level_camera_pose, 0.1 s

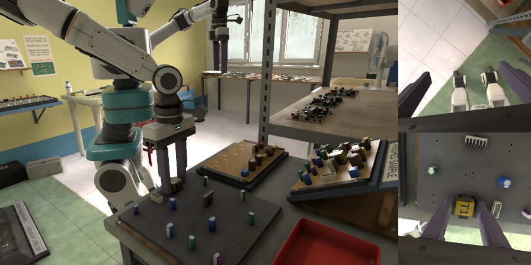R -74 324 535, -1 100 0, -63 -1 -78, 45. L 90 98 1109, 0 100 0, 16 0 -99, 128. Base. Camera 1217, -1 34 94, 100 4 0
R481581384499600500437499422045 L522525527500600500516500401128 B500500500

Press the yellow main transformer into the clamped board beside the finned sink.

R481581384500600500437499422005
